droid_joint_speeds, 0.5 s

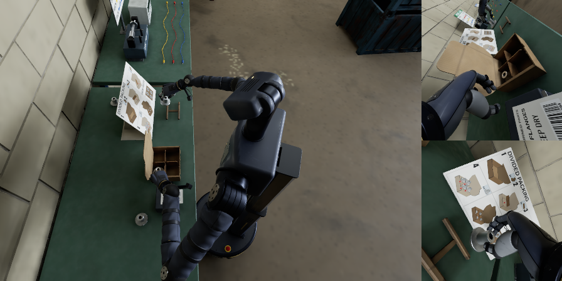R joints 24 52 -32 68 -85 28 108, 620 -439 118, 42 -14 -90, 71 66 23, 24, tips 15 27 124, 24 68 125, 6 65 125, -10 41 57, -21 41 52. L joints 24 51 -67 124 7 -47 21, 417 117 130, 36 9 -93, -56 82 -14, 33, tips 15 -23 125, 23 -71 125, 7 -71 125, -10 -40 66, -22 -39 59. Torso joints 923. Base. Camera 98 477 1284, 10 -51 -85, -95 -30 7

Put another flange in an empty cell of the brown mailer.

[-0.10, -0.02, -0.06, 0.43, -0.09, 0.11, -0.14, 0.90, 0.000, 0.000, 0.000, 0.000, -0.002, -0.001, 0.000, 0.000, 0.000, 0.000, 0.000, 0.000, -0.001, 0.002, -0.002, -0.18, 0.51, 0.19, 0.04, 0.07, 0.46, 0.25, 0.65, 0.000, 0.000, 0.000, 0.000, 0.000, 0.000, 0.000, 0.000, 0.000, 0.000, 0.000, 0.000, 0.000, 0.000, 0.000, 0.003, 0.000, 0.000, 0.000]
